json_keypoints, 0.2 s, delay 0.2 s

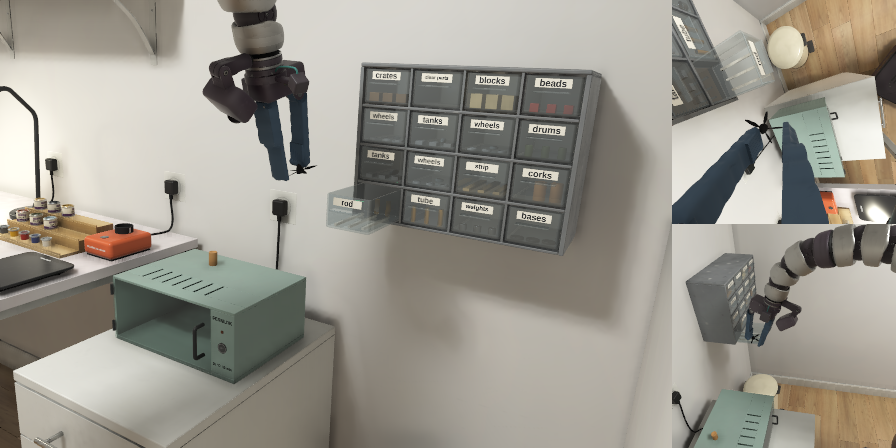R 654 335 420, 22 22 -95, -79 -54 -30, 36. Camera 484 -635 585, 26 93 -25, 96 -26 5
{"arm": {"points": [628.0, 309.2, 534.5, 676.3, 350.2, 428.8, 631.9, 319.8, 411.8]}}

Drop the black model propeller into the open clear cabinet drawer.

{"arm": {"points": [681.7, 270.5, 569.3, 728.4, 317.3, 465.7, 693.1, 282.1, 447.4]}}
